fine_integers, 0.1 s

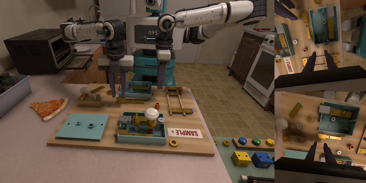R 474 -96 986, 0 0 -100, -14 99 0, 31. L 367 70 1000, 0 -1 -100, -99 -15 0, 37. Base. Camera 968 95 1331, -83 -18 -53, -22 98 0
47441,-9564,98636,2278,-31319,44,3082,36723,6973,99951,23742,-20509,69,3700,0,0,0

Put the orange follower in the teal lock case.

46792,-5185,98441,2272,-31331,26,3082,38731,11552,99734,23786,-20539,-2,3700,-1,6,2
